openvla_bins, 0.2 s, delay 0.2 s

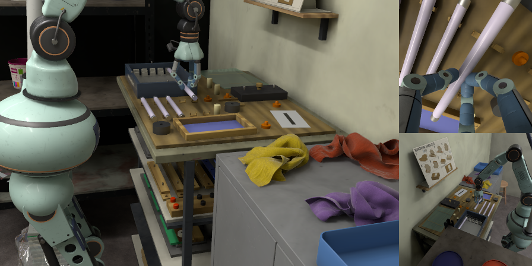R -38 -158 1495, -3 93 37, 96 -7 27, 6, tips 0 -18 146, 5 5 146, -5 6 147. Base. Camera 495, 3 -93 -37

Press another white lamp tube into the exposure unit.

117 113 162 129 129 125 47 128 128 128 128 128 128 128 128 128 128 128 128
